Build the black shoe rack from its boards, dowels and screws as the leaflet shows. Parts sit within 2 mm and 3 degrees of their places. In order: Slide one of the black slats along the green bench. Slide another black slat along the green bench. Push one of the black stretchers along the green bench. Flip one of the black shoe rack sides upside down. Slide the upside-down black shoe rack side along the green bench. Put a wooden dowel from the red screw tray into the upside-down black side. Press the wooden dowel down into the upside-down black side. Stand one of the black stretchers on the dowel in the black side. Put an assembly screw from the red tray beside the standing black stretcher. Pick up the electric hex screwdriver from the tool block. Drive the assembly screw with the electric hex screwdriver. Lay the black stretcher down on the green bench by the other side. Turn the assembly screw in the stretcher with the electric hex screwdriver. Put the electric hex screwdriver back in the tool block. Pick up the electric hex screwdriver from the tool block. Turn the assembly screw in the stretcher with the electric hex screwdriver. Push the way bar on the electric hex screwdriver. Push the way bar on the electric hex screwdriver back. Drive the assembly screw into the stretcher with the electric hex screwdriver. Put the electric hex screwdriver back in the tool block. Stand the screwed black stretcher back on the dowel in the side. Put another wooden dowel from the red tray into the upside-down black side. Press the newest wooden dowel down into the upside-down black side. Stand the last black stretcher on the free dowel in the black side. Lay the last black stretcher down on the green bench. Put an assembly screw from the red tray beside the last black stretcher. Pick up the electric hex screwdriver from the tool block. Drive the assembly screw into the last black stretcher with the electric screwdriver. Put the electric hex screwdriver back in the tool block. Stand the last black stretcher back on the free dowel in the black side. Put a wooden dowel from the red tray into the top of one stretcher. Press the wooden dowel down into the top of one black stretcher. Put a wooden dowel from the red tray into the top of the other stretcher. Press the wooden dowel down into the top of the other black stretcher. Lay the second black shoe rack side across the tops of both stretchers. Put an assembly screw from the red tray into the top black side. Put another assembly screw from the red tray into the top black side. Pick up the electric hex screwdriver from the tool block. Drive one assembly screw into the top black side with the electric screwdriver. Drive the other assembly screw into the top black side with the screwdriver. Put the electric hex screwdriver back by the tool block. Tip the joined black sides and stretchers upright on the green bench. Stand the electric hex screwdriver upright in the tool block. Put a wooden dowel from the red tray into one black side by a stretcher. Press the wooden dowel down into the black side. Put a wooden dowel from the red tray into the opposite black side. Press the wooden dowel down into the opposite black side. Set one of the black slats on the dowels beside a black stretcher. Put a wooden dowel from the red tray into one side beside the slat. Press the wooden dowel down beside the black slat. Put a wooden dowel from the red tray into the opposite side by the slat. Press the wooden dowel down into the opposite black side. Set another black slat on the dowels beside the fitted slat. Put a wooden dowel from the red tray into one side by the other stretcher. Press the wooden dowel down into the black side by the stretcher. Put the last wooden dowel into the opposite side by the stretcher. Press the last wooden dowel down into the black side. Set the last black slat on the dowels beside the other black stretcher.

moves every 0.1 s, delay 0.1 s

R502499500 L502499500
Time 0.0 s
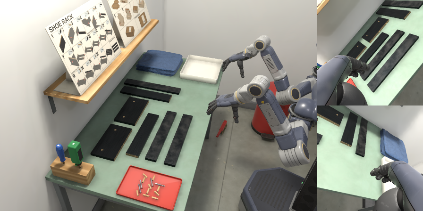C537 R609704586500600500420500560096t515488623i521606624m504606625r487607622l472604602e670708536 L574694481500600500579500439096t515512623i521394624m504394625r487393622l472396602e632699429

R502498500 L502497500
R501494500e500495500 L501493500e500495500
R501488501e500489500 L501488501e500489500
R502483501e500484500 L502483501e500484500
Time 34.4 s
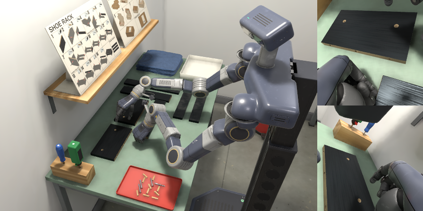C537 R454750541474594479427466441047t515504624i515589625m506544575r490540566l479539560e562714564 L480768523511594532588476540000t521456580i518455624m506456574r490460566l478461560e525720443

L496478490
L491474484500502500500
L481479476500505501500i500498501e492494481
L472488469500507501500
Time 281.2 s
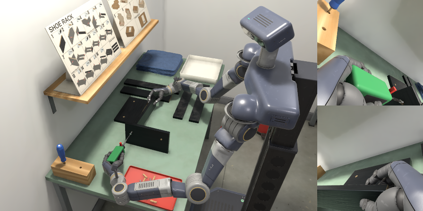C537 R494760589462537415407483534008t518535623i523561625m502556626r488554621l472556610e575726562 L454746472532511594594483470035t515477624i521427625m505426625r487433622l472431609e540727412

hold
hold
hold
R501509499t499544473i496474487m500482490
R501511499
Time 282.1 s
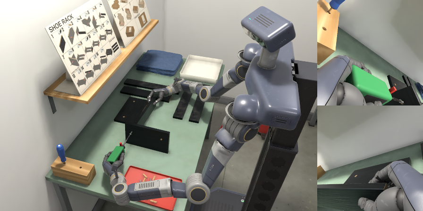C537 R494761589462536415408482534008t522536623i518560624m507557626r488554621l472556610e575725564 L455746472532511594594483470035t515477624i521427625m505426625r487433622l472431609e539727412

hold
R501509498 L500500504
L500501507
L500502507499501500500
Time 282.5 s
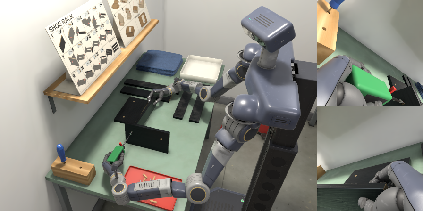C537 R494761589462537415408481533007t522536623i518560624m507557626r488554621l472556610e575725564 L454746472532511594594483470035t516477624i520427625m503427625r487433622l472431609e539727412

L500501506
hold
hold
hold
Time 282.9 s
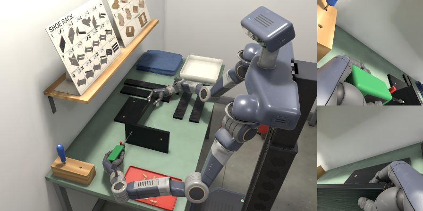C537 R494761589462537415408481533007t522536623i518560624m507557626r488554621l472556610e575725563 L454747474533511594594482469035t516477624i520427625m503427625r487433622l472431609e539727413

hold
Lt505453478m502518493
L499500501
hold
L499499501
hold
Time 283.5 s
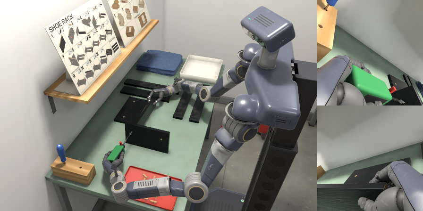C537 R494761589462537415408481533007t522536623i518560624m507557626r488554621l472556610e575725563 L454747475533511594594482469035t516477624i520427625m504427625r487433622l472431609e538727413

hold
L501499501
L502498501
hold
L501499502
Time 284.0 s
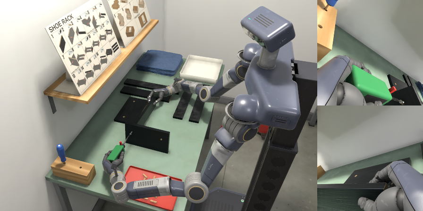C537 R494761589462537415408481533007t522536623i518560624m507557626r488554621l472556610e575725563 L454747475533511594594482469035t516477624i520427625m504427625r487433622l472431609e539727413

L501500504
L501500504
L501499504t504454478
L501499503
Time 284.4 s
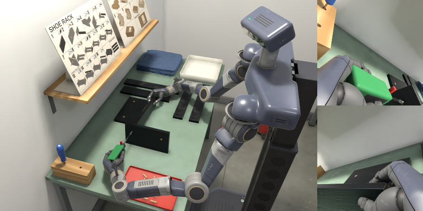C537 R494761589462537415408481533007t522536623i518560624m507557626r488554621l472556610e575725563 L455747475533511594594482469035t516477624i520427625m504427625r487433622l472431609e539727413

L501500503
L502500504
L502500505
L502500505
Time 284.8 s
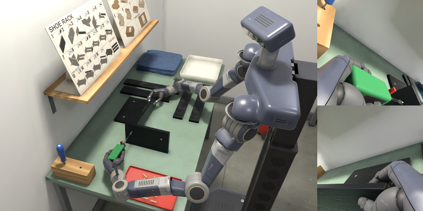C537 R494761589462537415408481533007t522536623i518560624m507557626r488554621l472556610e575725563 L455747476532511594594483470035t513477624i521427625m504426625r487433622l472431609e539728413

R500509498499500496500 L503500506
R500509498499500494500 L503500506e501500498
R500509498498500494500 L503500506e501500498
R500510498498500494500 Le501500500
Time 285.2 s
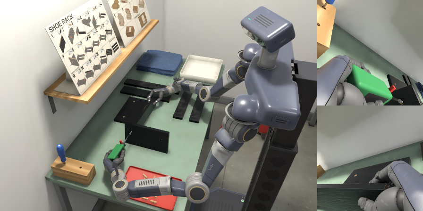C537 R494761589463537415407484533008t522536623i518559624m507557626r488554621l472556610e575725564 L455747476532511594594482470035t519477624i520427625m504428624r487433622l472431609e540728413

R500510498498500493500 L503500507
R500510498498500493500 Lt499453478m501516494
R500510497498500493500 L503499508
R500510497498500494500 L503499508
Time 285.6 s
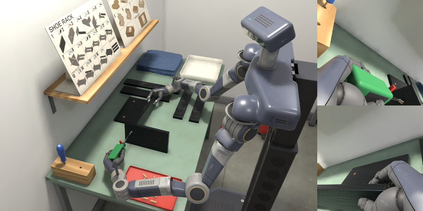C537 R494761589465537414406490533008t522535623i518559624m507557626r488555621l472556610e575724564 L455747476532511594594481470035t520477624i519427625m504428624r487433622l472431609e539728413

R500510497 Lt498453478
R500510497499500496500
L502499504500501502500
L501499500t497453478
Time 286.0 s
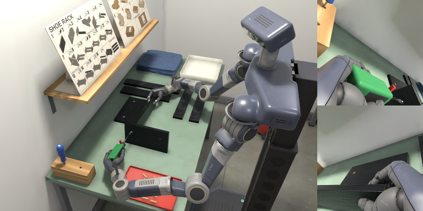C537 R494760589466537413406493533008t521535623i518558624m507557626r488555621l472556610e574724565 L455747477532511594594481470035t520477624i519427625m504428624r487433622l472431609e539728413

hold
hold
R501510497 Lt496454478
hold
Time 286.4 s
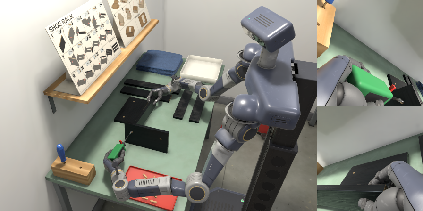C537 R494760589467537413406493533008t521534623i518558624m507557626r488555621l472556610e574724564 L455747477532511594594482470035t519477624i519427625m504428624r487433622l472431609e539727413

hold
L501499503
L502500504
L503500505
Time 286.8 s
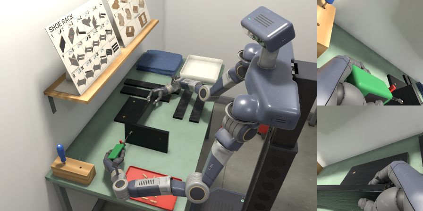C537 R494760589467537413406493533008t521534623i518558624m507557626r488555621l472556610e574724564 L455747477532511594594482470035t518477624i519427625m504428625r487433622l472431609e539728413

L503500506
Lt496454478
L503500507
hold
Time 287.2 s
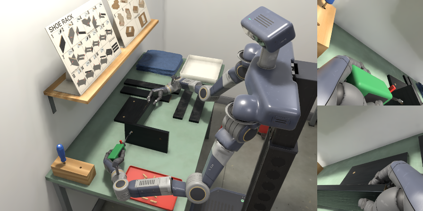C537 R494760589467537414406493533008t521534623i518558624m507557626r488555621l472556610e574724564 L455747477532511594594482471035t518477624i519427625m504428625r487433622l472431609e540728413

hold
L504501508
hold
hold
